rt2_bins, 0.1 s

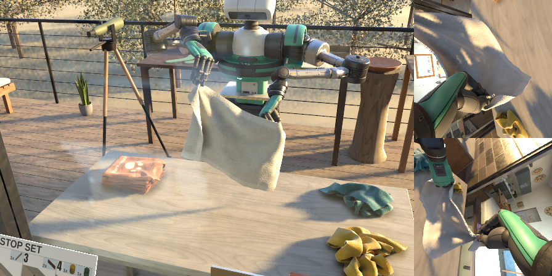R 579 -50 1303, 36 -10 -93, 44 89 7, 0, tips 15 41 125, 22 54 127, 5 42 122, -12 47 122, -28 49 110. L 507 212 1100, 36 52 -77, -62 75 22, 0, tips 17 -38 125, 21 -51 126, 3 -47 126, -12 -47 122, -27 -49 109. Base. Camera 1795 398 1733, -84 -30 -45, -32 95 -4

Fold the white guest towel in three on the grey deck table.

0 129 121 121 128 129 135 255 128 128 128 128 128 128 128 128 128 128 128 128 128 128 128 132 132 135 129 133 117 255 128 128 128 128 128 128 128 128 128 128 128 128 128 128 128 128 128 128
